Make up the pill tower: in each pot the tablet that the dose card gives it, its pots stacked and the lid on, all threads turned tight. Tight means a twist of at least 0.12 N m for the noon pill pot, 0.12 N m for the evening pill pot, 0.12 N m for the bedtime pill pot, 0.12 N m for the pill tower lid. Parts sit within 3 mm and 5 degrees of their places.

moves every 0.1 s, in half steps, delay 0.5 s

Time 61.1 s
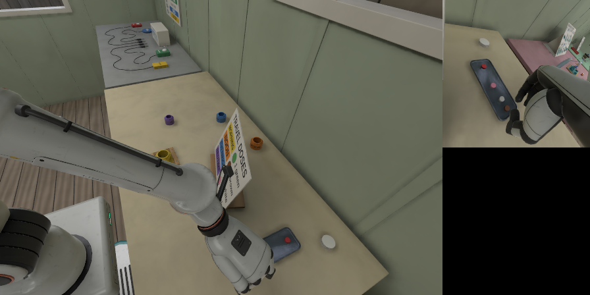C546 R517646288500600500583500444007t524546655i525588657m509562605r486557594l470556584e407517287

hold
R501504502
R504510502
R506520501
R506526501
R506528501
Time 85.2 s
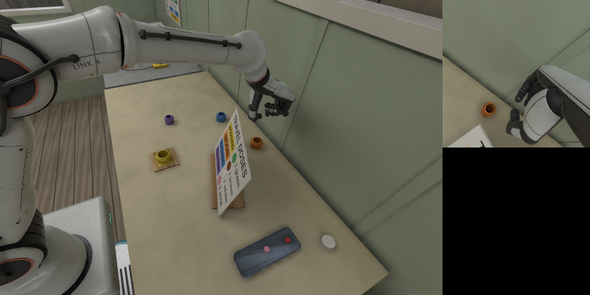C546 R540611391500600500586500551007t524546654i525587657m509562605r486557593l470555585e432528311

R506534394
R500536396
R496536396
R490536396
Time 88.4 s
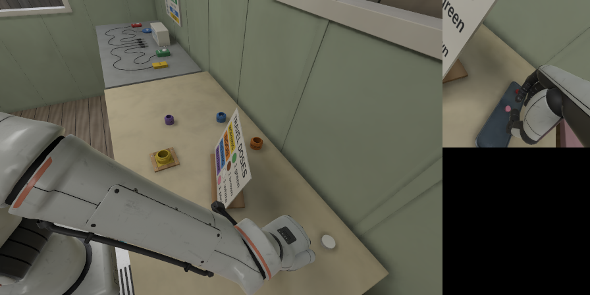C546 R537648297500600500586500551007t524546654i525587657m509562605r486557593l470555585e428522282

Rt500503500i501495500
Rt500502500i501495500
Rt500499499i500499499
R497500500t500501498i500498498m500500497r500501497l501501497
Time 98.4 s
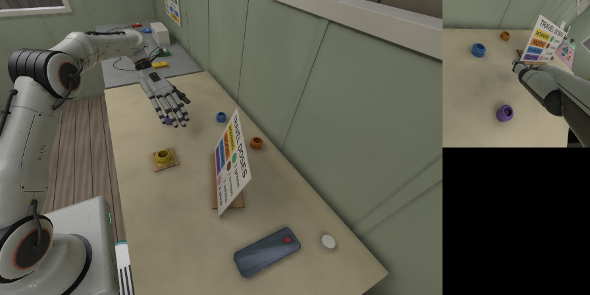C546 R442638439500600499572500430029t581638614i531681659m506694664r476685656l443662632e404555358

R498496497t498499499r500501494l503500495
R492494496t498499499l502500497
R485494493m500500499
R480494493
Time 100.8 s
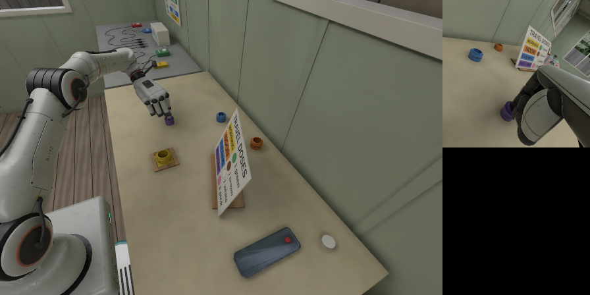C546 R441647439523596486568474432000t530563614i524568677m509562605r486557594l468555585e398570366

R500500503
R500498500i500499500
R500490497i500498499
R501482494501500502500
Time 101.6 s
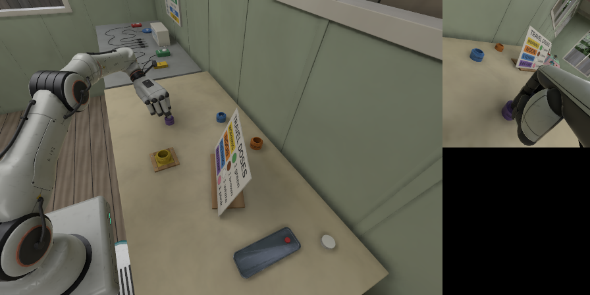C546 R441646440523596486568474432000t530563614i524567677m509562605r486557594l468555585e398571367

R487476489513500521500
R490484493509500513500
R495492494
hold
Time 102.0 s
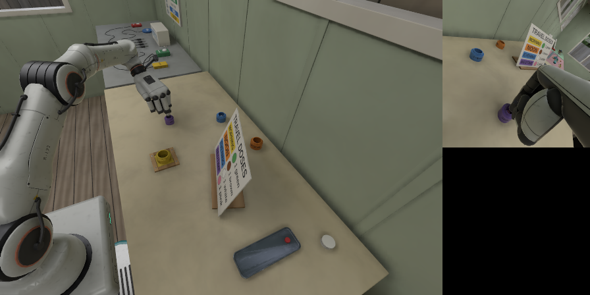C546 R440641439511599493571488431000t530563614i525567676m509562605r486557594l468555585e401561361

hold
hold
R503496483
R502494466
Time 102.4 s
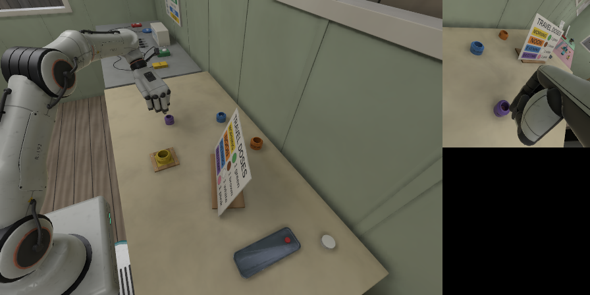C546 R438637439500600500571500430000t530563614i525567676m509562605r486557594l468555585e402553356

R504488442
R505486422
R506486406498500501500
R507488398
R507492395
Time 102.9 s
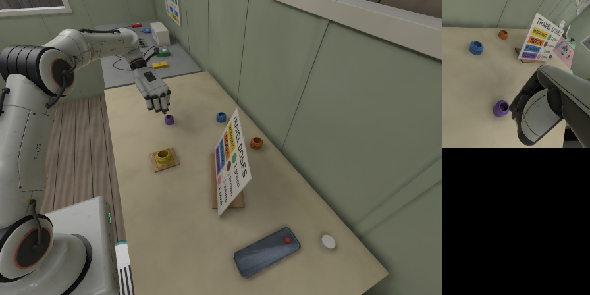C546 R438637436500600500572500430000t530563614i525567676m509562605r486557594l468555585e403550354

R509498394
R508502392
R507504398
R507508405
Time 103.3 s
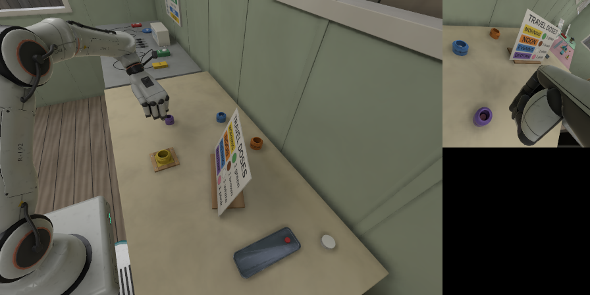C546 R440635419500600501572501430000t530563614i525567676m509562605r486557594l468555585e402535338

R506508421
R504506442
R503504463
R503502480
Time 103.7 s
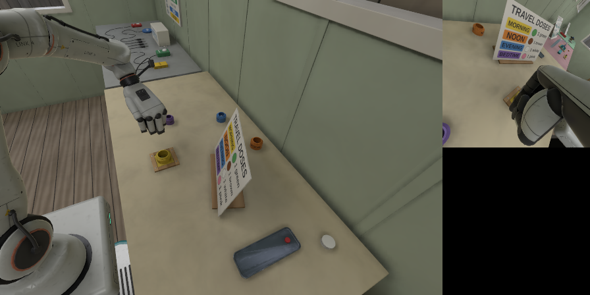C546 R441635399500600501572501430000t530563614i525567676m509562605r486557594l468555585e402526325

hold
hold
hold
R502504499493500488500
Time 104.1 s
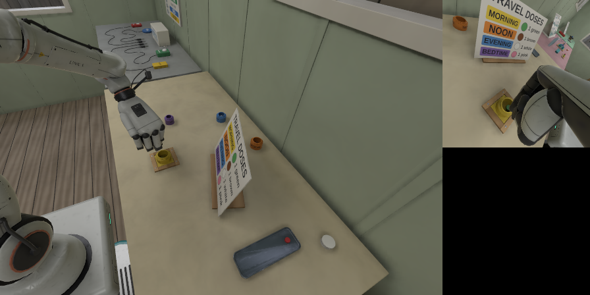C546 R443637381500600501572501430000t530563614i525567676m509562605r486557594l468555585e401521311

R504510499487500475500
R503522500484500472500
R503532500485500473500
R503532500490500480500
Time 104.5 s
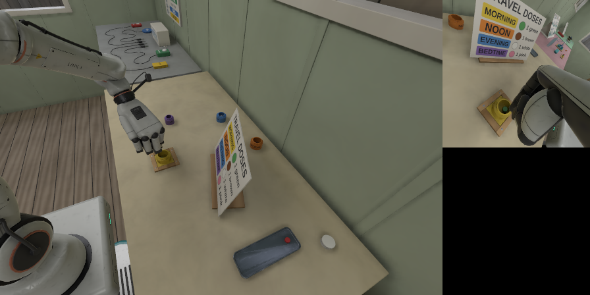C546 R443637380500600500572500430000t530563614i525567676m509562605r486557594l468555585e401521311

R500526500494500489500
R500520497
R499516498
R499508498
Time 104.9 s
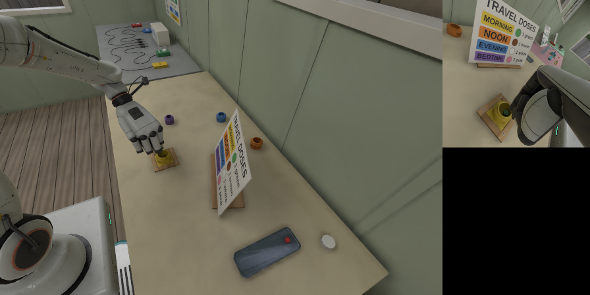C546 R445641380516598491570482431000t530563614i525567676m509562605r486557594l468555585e400525322

R500504500i500498499
R502504503
R505504506i500499500
R506504508
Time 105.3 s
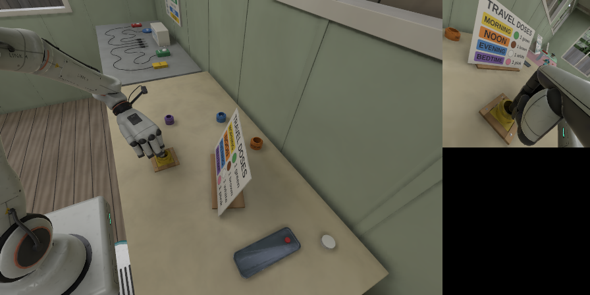C546 R445646380524596487568474432000t530563614i525567676m509562605r486557594l468555585e399528327

R506504508i500498500
R506502505i500502501
R503498500
R500492497i499503501
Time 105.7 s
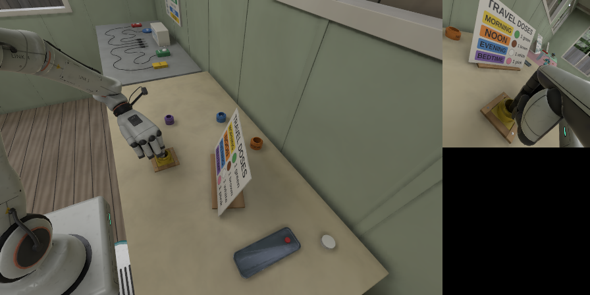C546 R445647380524596487568474432000t530563614i525566676m509562605r486557594l468555585e399528328

R501484494501500502500
R501474492506500511500i499500500
R499468488511500519500i500499500
R495466486516500525500
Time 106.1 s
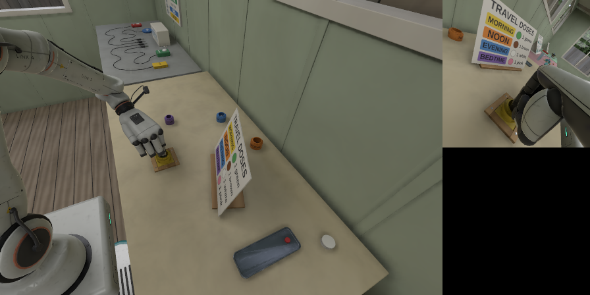C546 R446647382523596487568474432000t530563614i525566676m509562605r486557594l468555585e400529329

R489470488515500527500
R490478493510500520500
R494486495507500512500
R498494497
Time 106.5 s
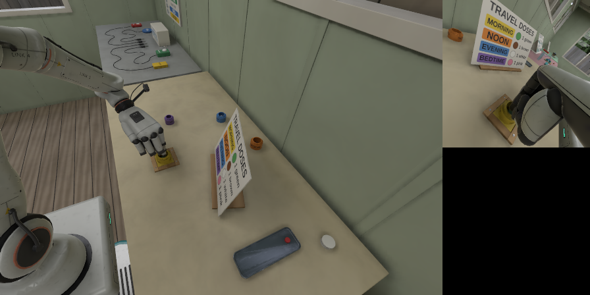C546 R446644382520597488569477432000t530563614i524569677m509562605r486557594l468555585e400527326

R498498497501500502500
hold
hold
R506504501492500489500
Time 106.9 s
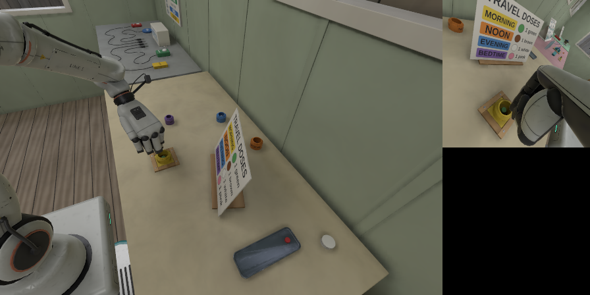C546 R443638380503600498571497430000t530563614i524568677m509562605r486557594l468555585e401521313

R508510504486500478500
R506522508484500472500
R506530505487500472500
R504532502490500480500
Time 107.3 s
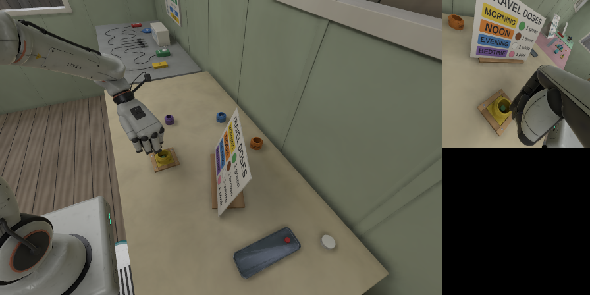C546 R443637380500600500572500430000t530563614i524568677m509562605r486557594l468555585e401521311

R500528497494500489500
R500520497
R500514497
R500508497500500500500
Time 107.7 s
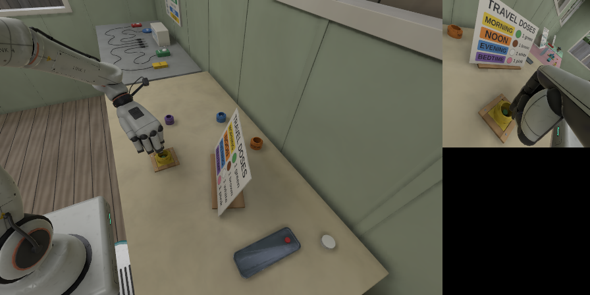C546 R445641381519598489570479431000t530563614i524568677m509562605r486557594l468555585e400525323

R499504498
R500504500i500499500
R501504502i500498499
Ri500498499
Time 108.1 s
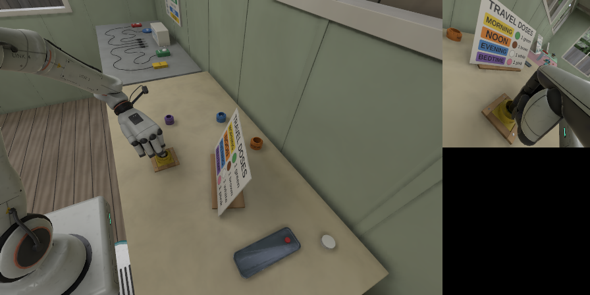C546 R446646381523596487568474432000t530563614i524568677m509562605r486557594l468555585e399528328

R503502500
R503500500i500502501
R502498499
R499492498
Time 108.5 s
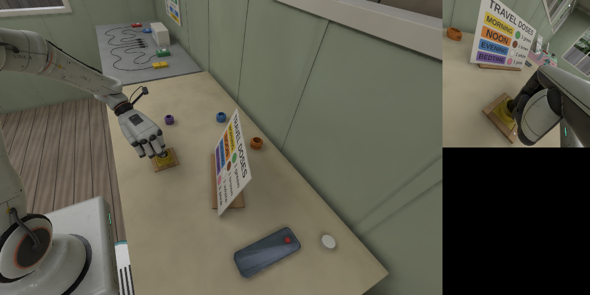C546 R446647381524596487568474432000t530563614i524567677m509562605r486557594l468555585e399528329

R500482497501500502500i499503501
R502472496506500511500i499502501
R502468493513500521500i500501500
R497468490516500525500
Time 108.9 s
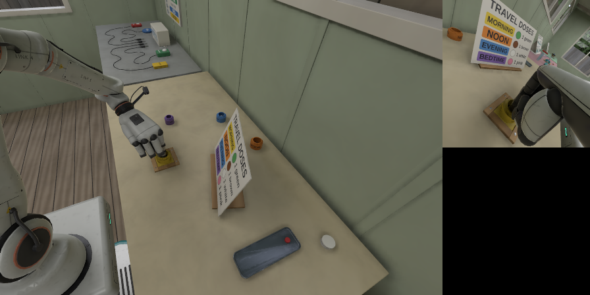C546 R446647381524596487568474432000t530562614i525566676m509562605r486557594l468555585e400528329

R492470489515500527500
R490478493510500520500i500499500
R492488493507500512500i499500500
R495496496
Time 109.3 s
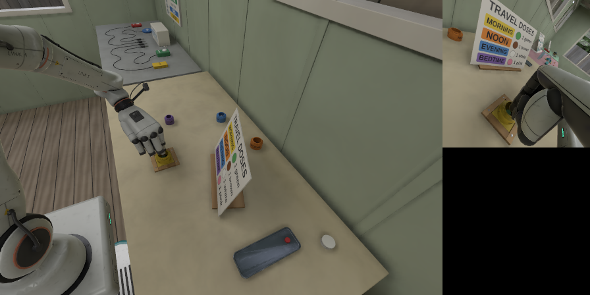C546 R446642381516598491570483431000t530563614i524568677m509562605r486557594l468555585e400525322

R498496497
Ri500502501
hold
hold
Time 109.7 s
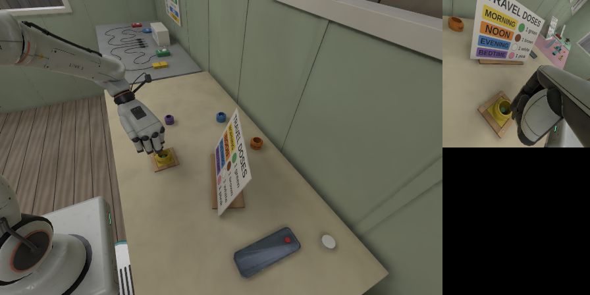C546 R443638380501600500572499430000t530563614i524568677m509562605r486557594l468555585e401521312

hold
R500500497
hold
R500500497
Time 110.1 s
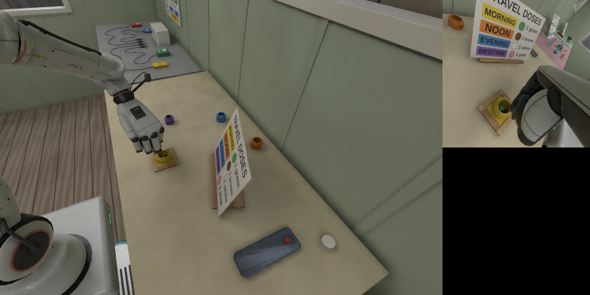C546 R443637380500600500572500430000t530562614i525567677m509562605r486557594l468555585e401521311

R500500497
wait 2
Rt500501503i499504501m500500501
Rt499499521i499524505m499501516
Rt496477552i501553506m498513544
Rt493438557i504562501m499553564l501500500
Rt494426534i508545497m501582550
Rt497452507i508528494m502558523l501500500
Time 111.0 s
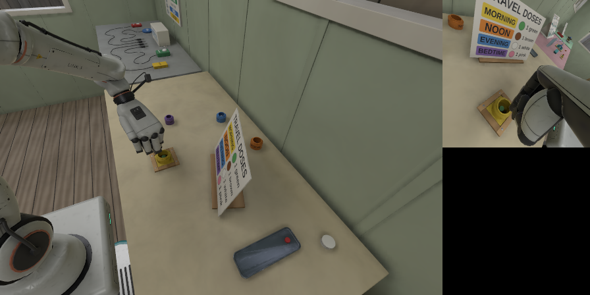C546 R443638380500600500572499430000t530563614i525568677m509562605r486557594l468555585e401521311

Rt499479497m501531502
Rm501513499
hold
hold
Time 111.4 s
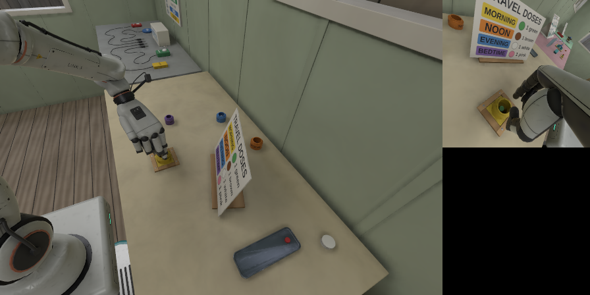C546 R443638380500600500572499430072t524520676i527629682m507596668r486557594l469555585e401521311

Rm500501500
R507494500t500505501i501497499m500493500
R517482503t500511501i501492499m500488500
R531466505t500515501i500490499m500488500
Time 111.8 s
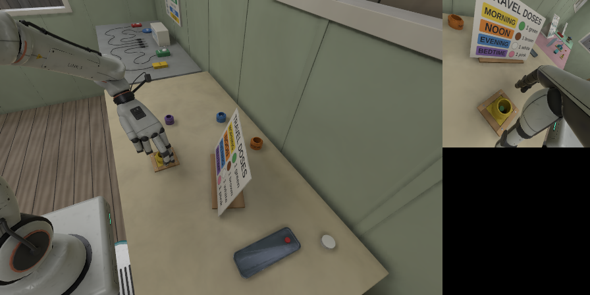C546 R443638380500600500572499430136t522486676i533644679m509645678r486557594l469555585e401521311

R548452507500498500500t500513500i500490500m500488500
R564440513t500512500i500487500m500488500
R572430514500498500500t499512500i500487500m500488500
R576426516500498500500t500513500i500488500m500488500
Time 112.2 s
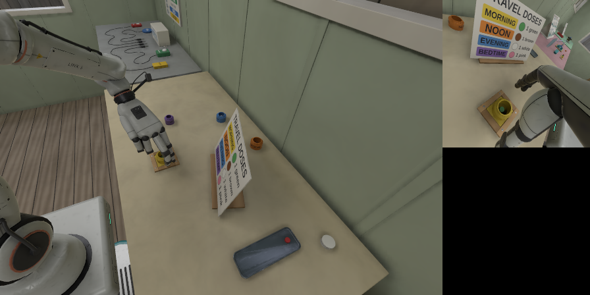C546 R444636380500600500572500430128t522491676i534639678m509642678r486557594l469555585e401521311

R578426515t500511500i500488500m500488500
R579428516500498497500t500510500i500495500m500488500
R579430516t500503500i500495500m500495500
R579428516499498498500t500502500i500496500m500496500
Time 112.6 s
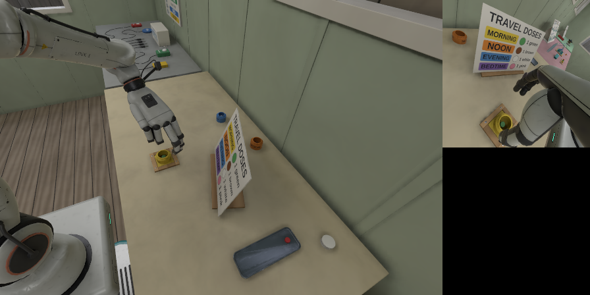C546 R455626383500600500572500431099t522506677i534625678m509628678r486557594l469555585e403521310

R578430515499498498500t500503500
R579430516500496497500t500502500i500499500l501501499
R579436516t500506500i500498500m500496500r500500497l501501497
R587452517502498499500t500501500i500499500m500499500r500499500l501500500
